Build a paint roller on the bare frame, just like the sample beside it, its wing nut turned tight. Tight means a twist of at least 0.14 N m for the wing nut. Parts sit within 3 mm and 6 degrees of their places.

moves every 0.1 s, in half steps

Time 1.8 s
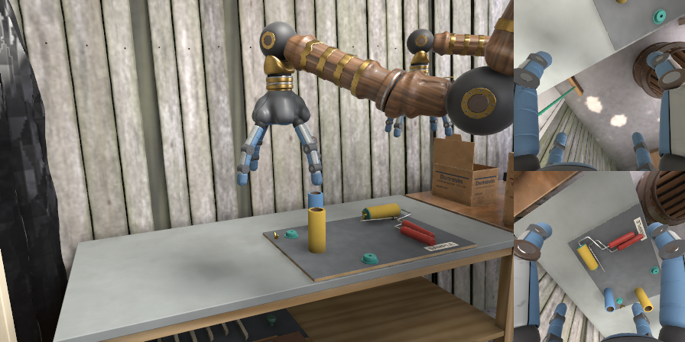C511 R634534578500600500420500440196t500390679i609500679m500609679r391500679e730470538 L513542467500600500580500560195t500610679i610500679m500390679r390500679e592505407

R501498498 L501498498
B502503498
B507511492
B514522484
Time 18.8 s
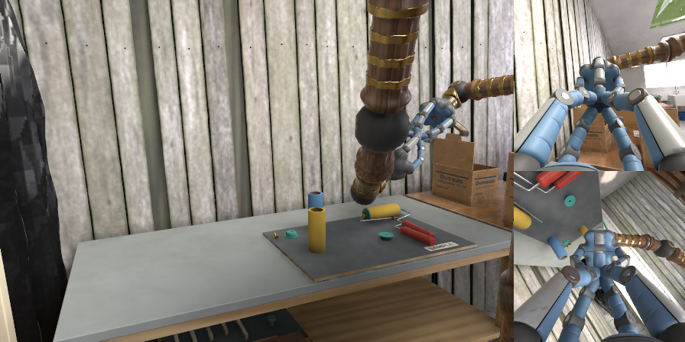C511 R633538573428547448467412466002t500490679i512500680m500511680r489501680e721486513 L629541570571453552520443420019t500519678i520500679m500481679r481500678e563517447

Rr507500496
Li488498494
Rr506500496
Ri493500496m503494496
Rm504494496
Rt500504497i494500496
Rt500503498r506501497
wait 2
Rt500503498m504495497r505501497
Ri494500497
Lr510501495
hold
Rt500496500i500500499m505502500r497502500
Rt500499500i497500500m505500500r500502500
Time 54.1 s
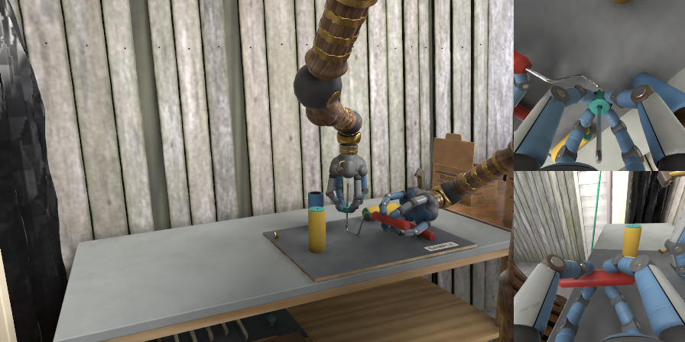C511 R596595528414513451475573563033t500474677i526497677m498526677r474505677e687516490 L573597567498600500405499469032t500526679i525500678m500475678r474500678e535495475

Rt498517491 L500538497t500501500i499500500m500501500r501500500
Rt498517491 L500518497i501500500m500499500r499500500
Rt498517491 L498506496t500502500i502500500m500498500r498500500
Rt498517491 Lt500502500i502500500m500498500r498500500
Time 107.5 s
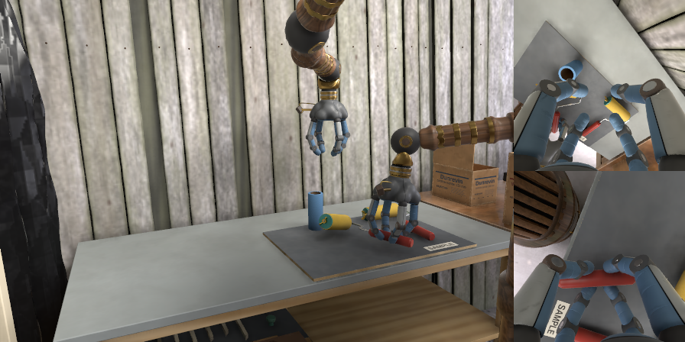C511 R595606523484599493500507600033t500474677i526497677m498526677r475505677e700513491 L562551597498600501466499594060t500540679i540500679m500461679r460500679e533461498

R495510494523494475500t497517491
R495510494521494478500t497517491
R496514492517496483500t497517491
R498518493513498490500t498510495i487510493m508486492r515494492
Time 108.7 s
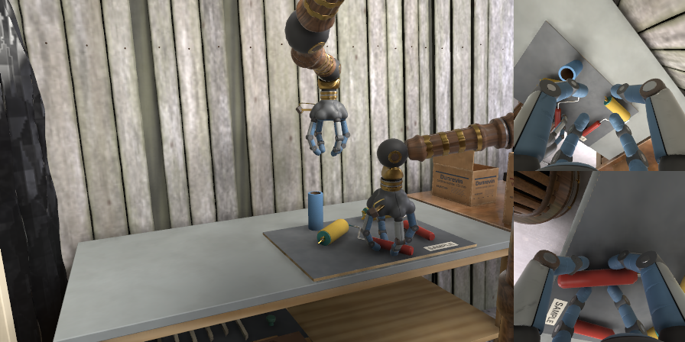C511 R594613523503599511494489599059t500460678i539499678m499539678r460502678e690514492 L562551597498600501466499594060t500540679i540500679m500461679r460500679e533461498

Ri508502501r493497501 L498498496
Ri501501501m501502501
Rt500498501 L498498496
Rr501500500
hold
Rt500495501i502500500m500502500r498500500
R500498497t500489501i507500500m500507500r494500500
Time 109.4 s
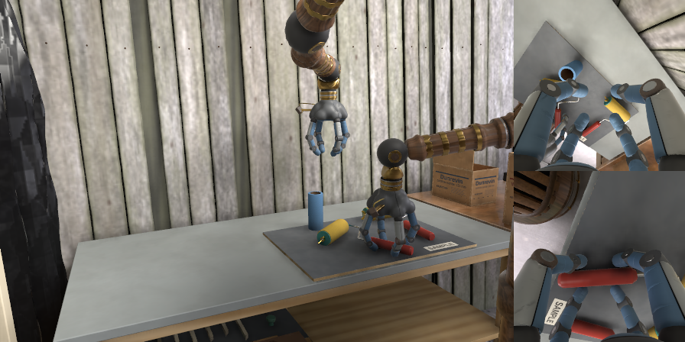C511 R594613523503599511494489599065t500458678i543500679m500543679r456500679e690514492 L562551597498600501466499594060t500540679i540500679m500461679r460500679e533461498

R500496497t500488501
R500484497t500489501e499494512
R500470497t500494500
R500444500t500501500
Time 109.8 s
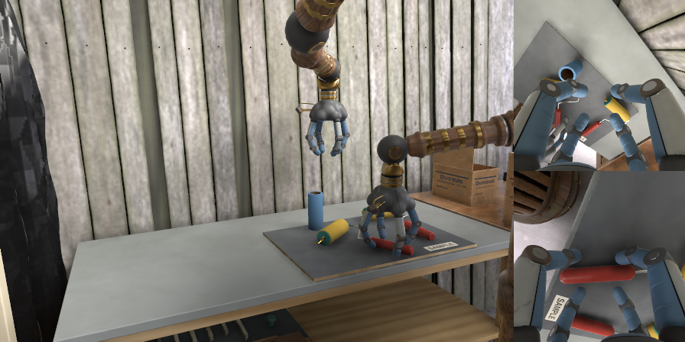C511 R594610523503599511494489599084t500446680i549500679m500549679r451500679e691513494 L562551597498600501466499594060t500540679i540500679m500461679r460500679e533461498

R498420499t500505500
R498410499t500505500
R500412497
R500432497e501488518
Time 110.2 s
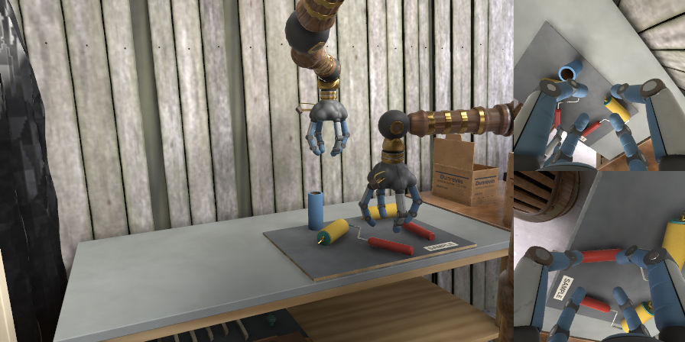C511 R594591523503599511494489599080t500450679i550500679m500549679r451500679e695511496 L562551597498600500466499594060t500540679i540500679m500461679r460500679e533461498

R498456499
R498476499
hold
hold
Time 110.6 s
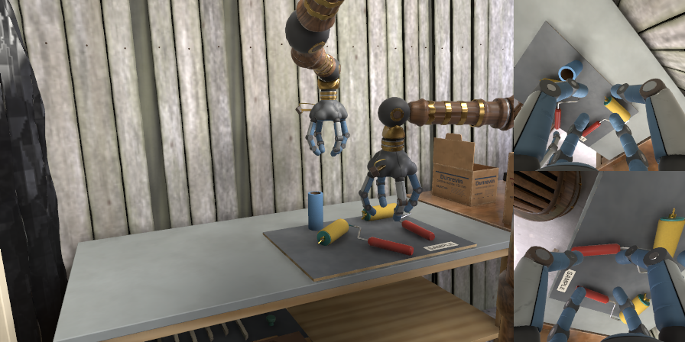C511 R594585523503599511494489599080t500450679i550500679m500549679r451500679e695510498 L562551597498600500466499594060t500540679i540500679m500461679r460500679e533461498

hold
hold
hold
hold
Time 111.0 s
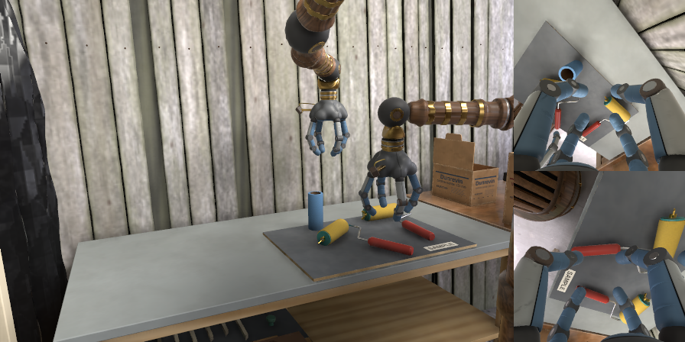C511 R594585523503599511494489599080t500450679i550500679m500549679r451500679e695510498 L562551597498600501466499594060t500540679i540500679m500461679r460500679e533461498

hold
hold
hold
hold
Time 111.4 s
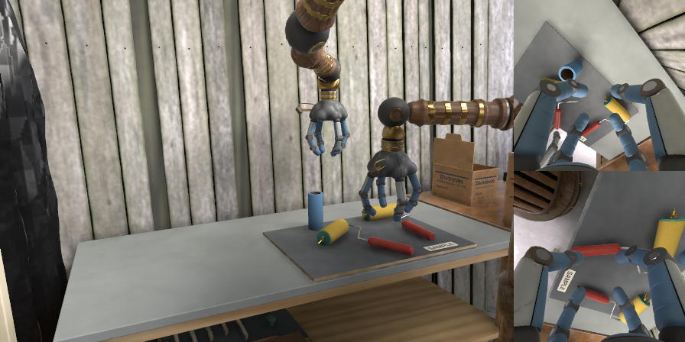C511 R594585523503599511494489599080t500450679i550500679m500549679r451500679e695510498 L562551597498600501466499594060t500540679i540500679m500461679r460500679e533461498

done
